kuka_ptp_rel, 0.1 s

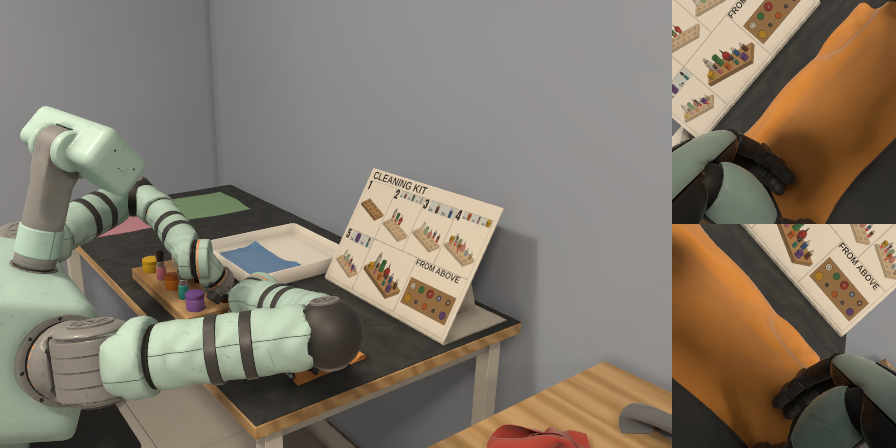R joints 105 61 -86 127 80 -92 124, 521 -104 813, 0 0 -100, 100 1 0, 32, tips 13 17 104, 18 61 106, 3 62 105. L joints 105 59 -86 128 81 -97 128, 511 97 813, 0 0 -100, -100 -1 0, 32, tips 13 -17 104, 18 -62 105, 3 -62 105. Torso joints 110. Base. Camera -42 -1032 1461, 54 78 -32, 82 -57 0

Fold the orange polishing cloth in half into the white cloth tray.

R: PTP_REL {A1 0.01, A2 0.02, A3 0.00, A4 0.05, A5 0.01, A6 -0.02, A7 0.03}
R: GRIP(24.7)
R: SET_thumb({thumb_x -0.2, thumb_y 4.2, thumb_z 0.1})
R: SET_index({index_x -0.3, index_y -5.0, index_z 0.9})
R: SET_middle({middle_x -0.1, middle_y -4.0, middle_z 0.0})
L: PTP_REL {A1 0.02, A2 0.00, A3 0.00, A4 0.04, A5 0.02, A6 -0.04, A7 0.05}
L: GRIP(26.2)
L: SET_thumb({thumb_x -0.1, thumb_y -5.0, thumb_z -0.2})
L: SET_index({index_x 0.0, index_y 4.2, index_z 0.0})
L: SET_middle({middle_x -1.0, middle_y 4.0, middle_z 0.0})
